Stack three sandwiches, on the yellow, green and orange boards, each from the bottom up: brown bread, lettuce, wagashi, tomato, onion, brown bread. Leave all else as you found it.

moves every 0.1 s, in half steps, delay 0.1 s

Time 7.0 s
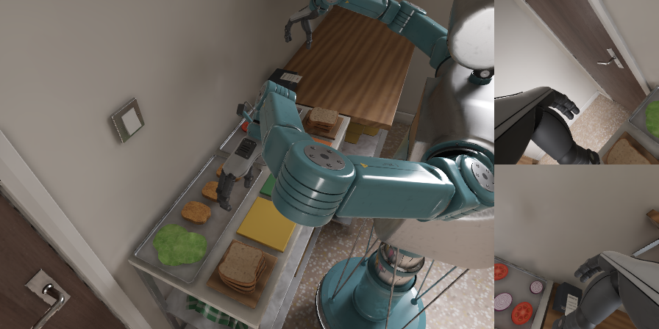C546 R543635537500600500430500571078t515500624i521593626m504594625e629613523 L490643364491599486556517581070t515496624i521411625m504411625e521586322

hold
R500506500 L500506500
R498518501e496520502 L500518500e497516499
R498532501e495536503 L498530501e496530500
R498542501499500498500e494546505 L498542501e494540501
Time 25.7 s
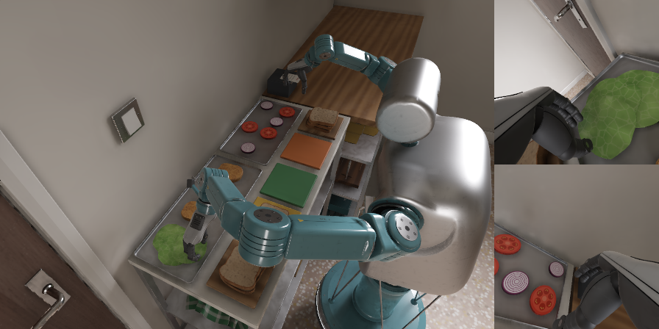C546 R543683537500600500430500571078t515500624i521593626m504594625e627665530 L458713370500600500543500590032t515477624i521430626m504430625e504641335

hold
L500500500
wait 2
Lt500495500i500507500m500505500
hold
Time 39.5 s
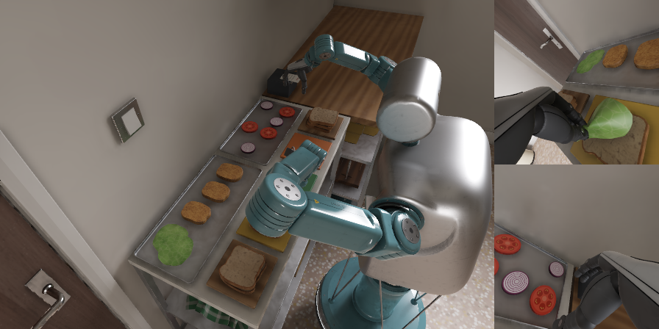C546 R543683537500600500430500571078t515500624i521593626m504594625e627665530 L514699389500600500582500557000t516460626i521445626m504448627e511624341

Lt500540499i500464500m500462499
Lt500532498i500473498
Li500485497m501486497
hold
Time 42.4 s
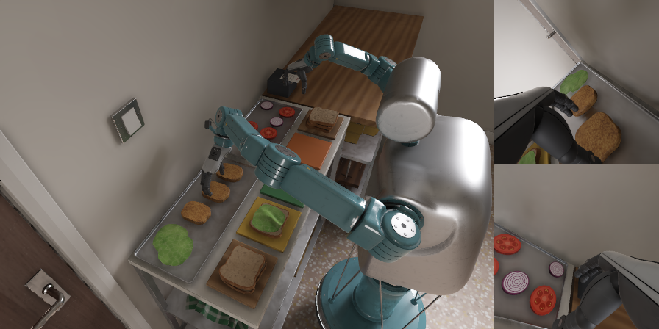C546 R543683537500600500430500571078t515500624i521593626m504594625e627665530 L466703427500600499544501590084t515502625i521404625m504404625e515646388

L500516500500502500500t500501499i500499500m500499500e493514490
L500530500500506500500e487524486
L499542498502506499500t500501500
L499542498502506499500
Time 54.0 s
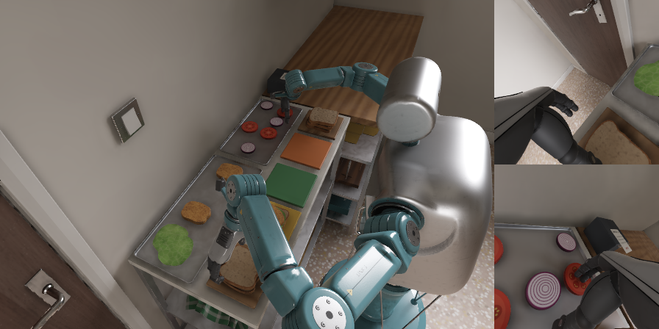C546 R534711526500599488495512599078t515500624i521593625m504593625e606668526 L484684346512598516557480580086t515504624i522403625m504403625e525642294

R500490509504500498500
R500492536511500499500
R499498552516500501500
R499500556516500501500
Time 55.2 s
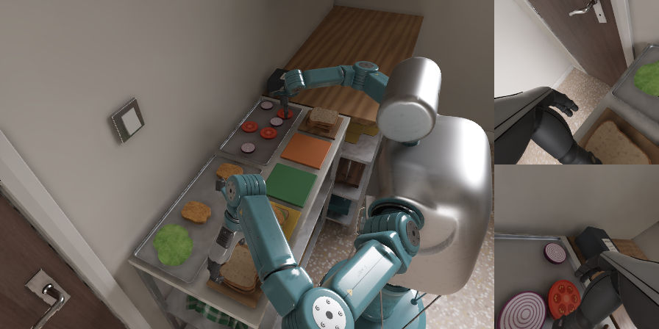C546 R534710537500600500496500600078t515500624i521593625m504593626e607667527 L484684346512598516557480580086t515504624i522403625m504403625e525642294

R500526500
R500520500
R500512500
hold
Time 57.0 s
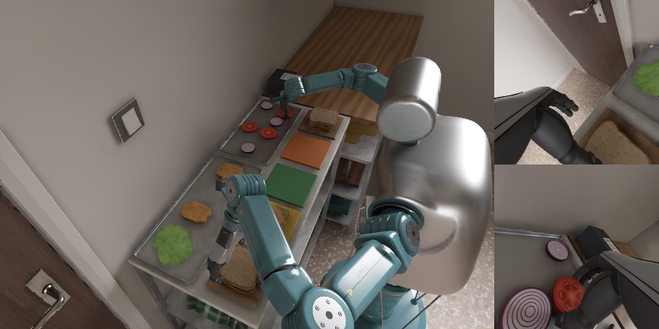C546 R534713537499600510496490599062t515508624i521586625m504586626e606669526 L484684346512598516557480580086t515504624i522403625m504403625e525642294

R499498498504500500500t500506500
R500500500t500506500i500496500m500497500
Rt500505500i500496500m500497500
Rt500499500i500498500m500498501
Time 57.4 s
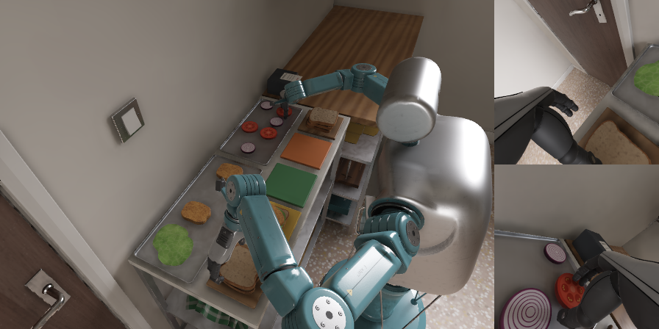C546 R534713537499599513496487599052t515515624i521581625m504583625e606669526 L484684347512598516557480580086t515504624i522403625m504403625e525642294

Rm500498500
hold
hold
R499494489488500499500t500494500i500506500m500505500
R499488480475500499500t500489500i500511500m500511500
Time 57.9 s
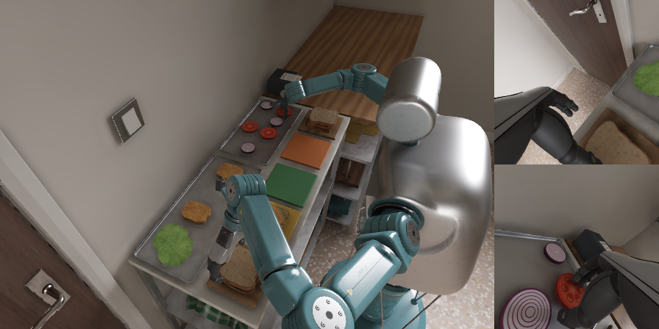C546 R534713537499599513496487599052t515513624i521580626m504580625e606669526 L484684347512598516557480580086t515504624i522403625m504403625e525642294

R500486478468500498500t500488500i500512500m500512500
R500488478468500498500
R501496479478500500500
R500506482488500499500
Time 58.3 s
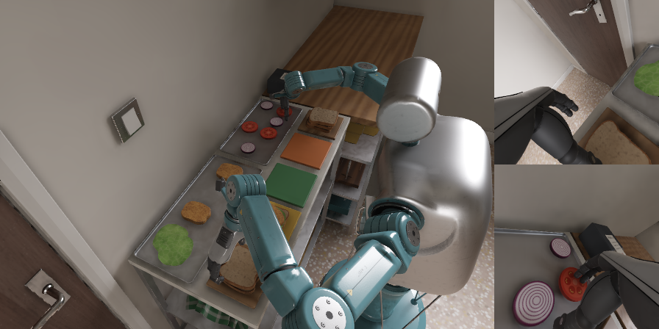C546 R534710531500600491496509600076t515502624i521592626m504593625e606667526 L484684347512598516557480580086t515504624i522403625m504403625e525642294

R500508482496500500500t500499500
R501504479
R502502477
R501500479
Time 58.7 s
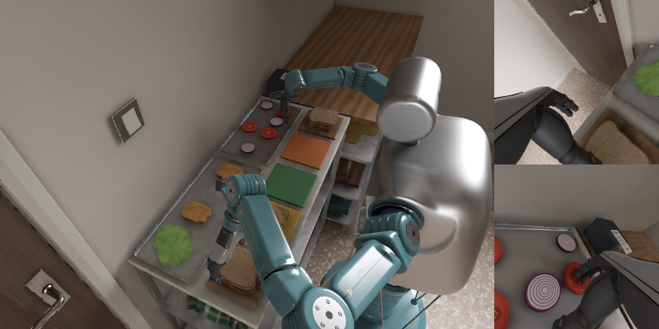C546 R534711527500599488496512599078t515500624i521593626m504593625e606668526 L484684346512598516557480580086t515504624i522403625m504403625e525642294

R500494487i500501500
R499488498
R498490523507500501500
R499496547513500500500
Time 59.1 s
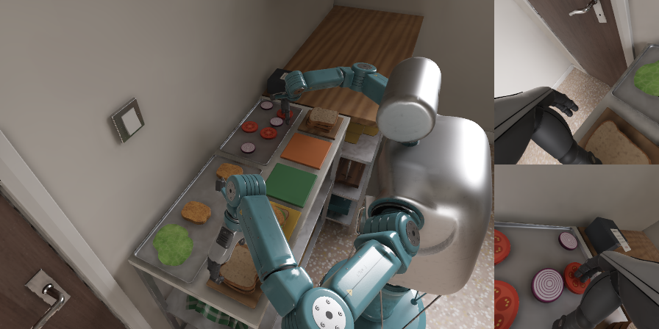C546 R534709525500599488495512599078t515500624i521594626m504593625e606667526 L484684346512598516557480580086t515504624i522403625m504403625e525642294

R499500556516500501500
R499500554516500501500
R501500533
R501500511504500500500
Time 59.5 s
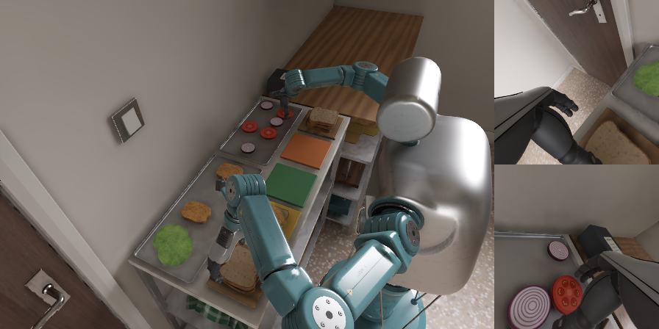C546 R534709537500600499495501600078t515500624i521594626m504593625e607667527 L484684347512598516557480580086t515504624i522403625m504403625e525642294

R500500500
hold
hold
R498510501
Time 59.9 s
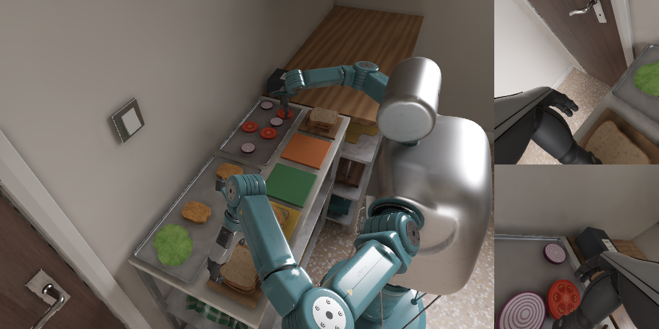C546 R534709537500600500495500600078t515500624i521594626m504593625e607667527 L484684347512598516557480580086t515504624i522403625m504403625e525642294

R499520503
R499524503
R501520502
R500510500
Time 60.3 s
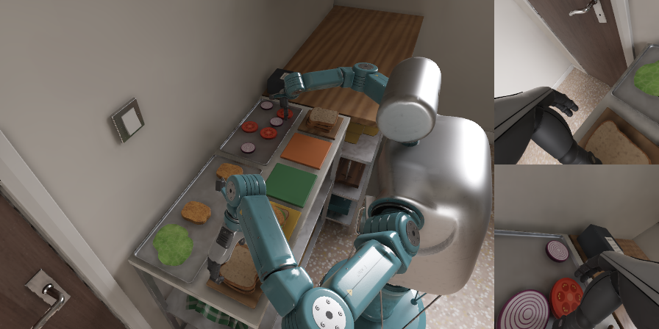C546 R534713537500600500495500600078t515500624i521594626m504593625e607669526 L484684347512598516557480580086t515504624i522403625m504403625e525642294

hold
hold
Rt500505500i500495500m500494500
Rt500511500i500490500m500489500
Rt500501500i499500500m500499500
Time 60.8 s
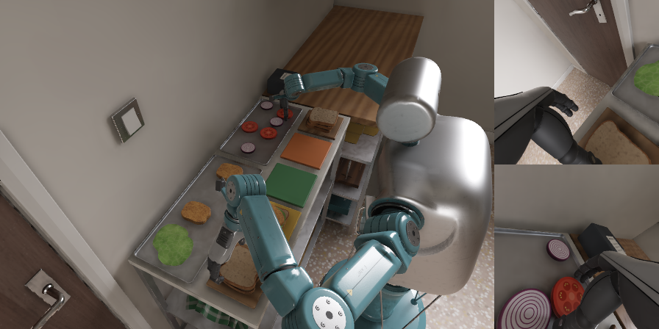C546 R534714537500600500495500600069t515504625i521589626m504588625e607669526 L484684347512598516557480580086t515504624i522403625m504403625e525642294

Rt500504500i500498500m500499500
Rt500505500i500498500m500499500
Rm500497500
hold
Ri500497500m500497500
R500502500t500504500
R500502500497500499500
R501504502496500500500
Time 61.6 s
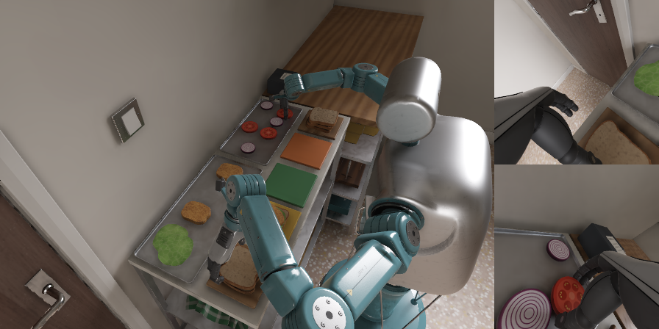C546 R534714537500600500495500600064t515508624i521586626m504586625e607669526 L484684346512598516557480580086t515504624i522403625m504403625e525642294

R501504502494500501500
R501504502494500501500
R500504500t500504500
hold
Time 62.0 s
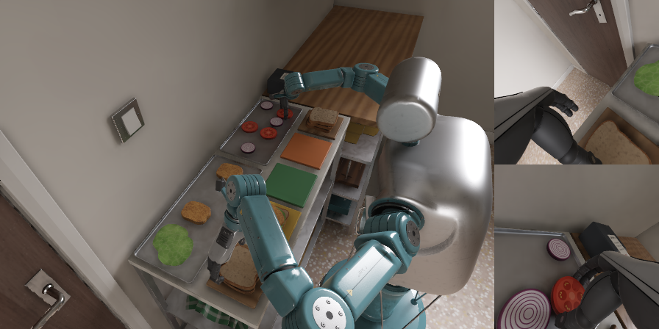C546 R534714538500600497495503600063t515508624i521586626m504586625e608669527 L484684346512598516557480579086t515504624i522403625m504403625e525642294

hold
R499500498509500500500
R500498496520500499500
R499494494524500499500
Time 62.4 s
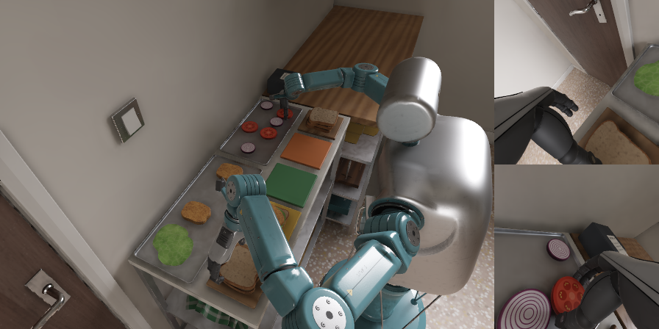C546 R534714537500600503495497600063t515508624i521586626m504586625e607669526 L484684347512598516557480580086t515504624i522403625m504403625e525642294

R500492496522500500500
R501494497514500502500t500504500i500497500
Rm500498500
Rt501504500m500498500
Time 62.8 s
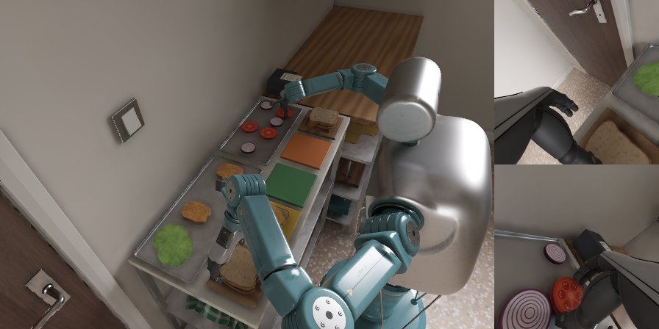C546 R534712537499599514495486599059t515511624i521584626m504585625e606669526 L484684346512598516557480580086t515504624i522403625m504403625e525642294

Rt500504500i500498500m500497500
Rt500499500m500498500
Rt500501500m500499500
R500500504497498499500t500498500i500502500m500503500
R499500507493494499500t500493500i500507500m500507500
R499498512490492498500t500489500i500510500m500509500
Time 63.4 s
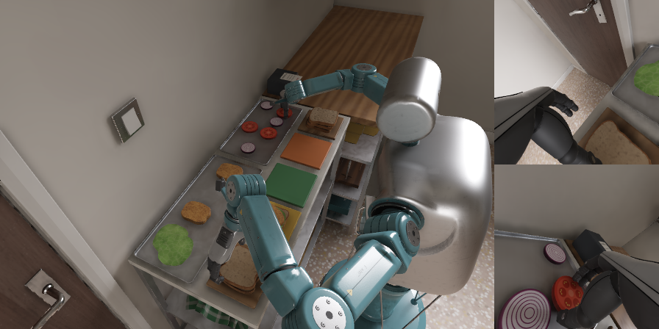C546 R534713537499599513495487599055t515512624i521583626m504583625e606669526 L484684346512598516557480580086t515504624i522403625m504403625e525642294

R499498512490492498500t500490500m500508500
R499500507491492500500
R499502503489492501500
R501506502488492499500
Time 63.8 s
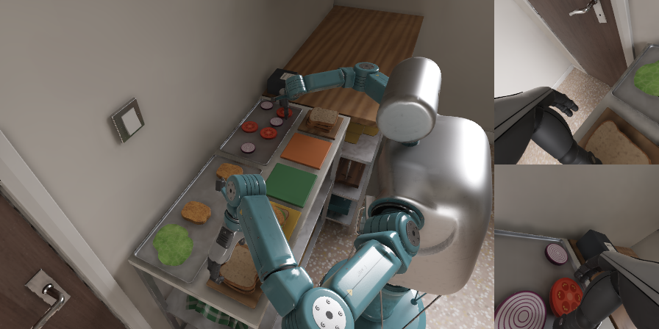C546 R534712539499600505489495599076t515501625i521592626m504593625e609668527 L484684346512598516557480580086t515504624i522403625m504403625e525642294

R499510503491494500500
hold
hold
hold
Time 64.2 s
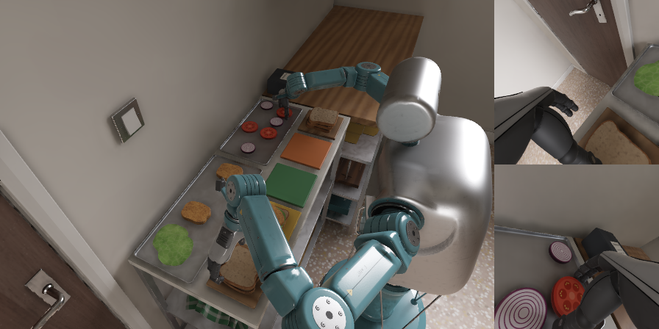C546 R534714539499600500485500599077t515501625i521592626m504593625e610668527 L484684346512598516557480580086t515504624i522403625m504403625e525642294

R501502502t500504500i500496500m500495500
R501504502t500510500i500490500m500490500
R501504502499500498500t500503500i500499500m500499500
Rt500507500i500496500m500498500
R500504500t500509500i500495500m500498500
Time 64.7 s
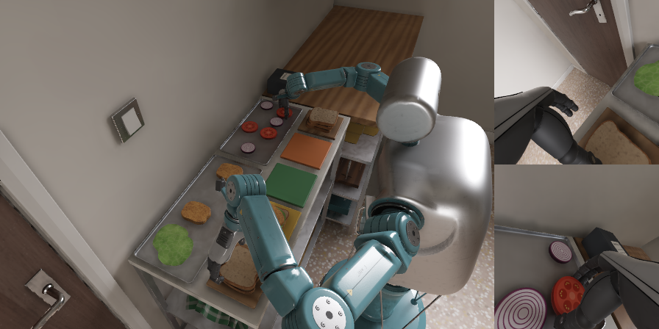C546 R534714540500600500485500599068t515505625i521588626m504588625e610668527 L484684346512598516557480580086t515504624i522403625m504403625e525642294

R500504500497500499500
R500506500496500500500t501508500i500494500m500496500
R500506500496500500500t501508500
R500508500i500494500m500496500
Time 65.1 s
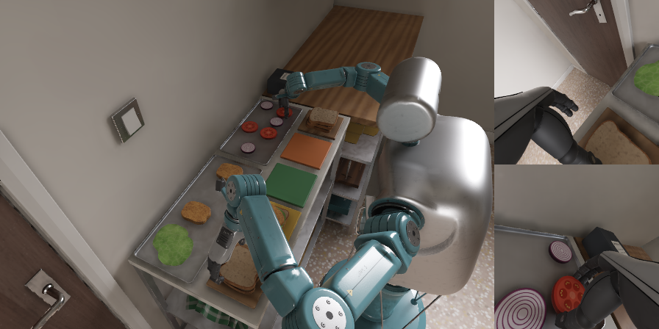C546 R534714540500600499485501599063t515509625i521586626m504587625e610668527 L484684346512598516557480579086t515504624i522403625m504403625e525642294

R500508500497498499500
Rt500508500m500496500
hold
R499508498497500499500
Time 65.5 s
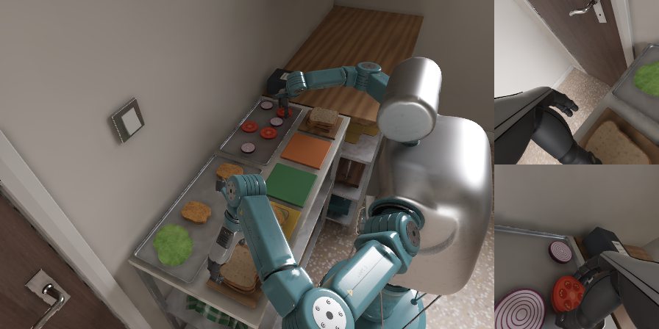C546 R534714540500600498485502599062t515509625i521585626m504587625e610668527 L484684346512598516557480579086t515504624i522403625m504403625e525642294

R500506496502500499500
R500502496512500501500
R501496493521500503500
R501492493526500503500i500494500m500496500
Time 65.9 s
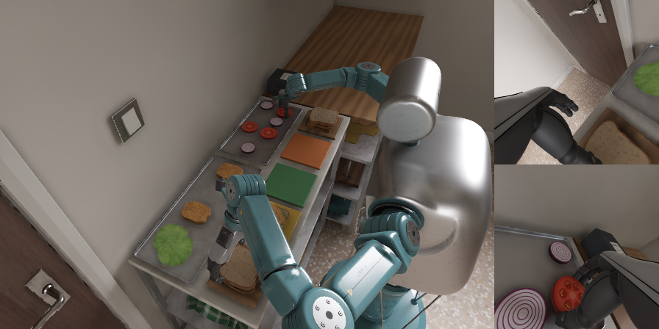C546 R534714540499600506485494599061t515510625i521585626m504586625e610669527 L484684346512598516557480580086t515504624i522403625m504403625e525642294

R500494496520500504500
R499496498510500502500
Rt501508499
hold
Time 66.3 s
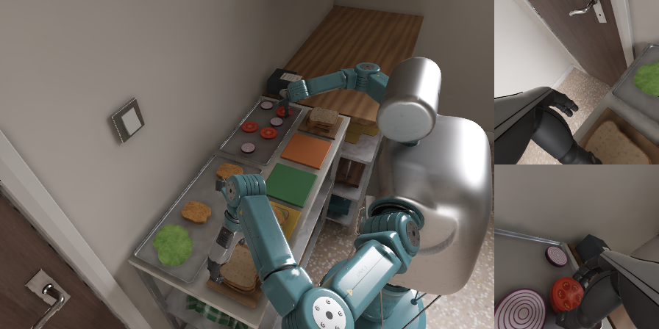C546 R534713539497599516485484598059t515510625i521584626m504584625e610669527 L484684346512598516557480580086t515504624i522403625m504403625e525642294

Rt501508499i500494499m500497499
R501502502t501508499m500496499
R508500512502500499500t501509500i500493500
R514498524503500501500m501496500
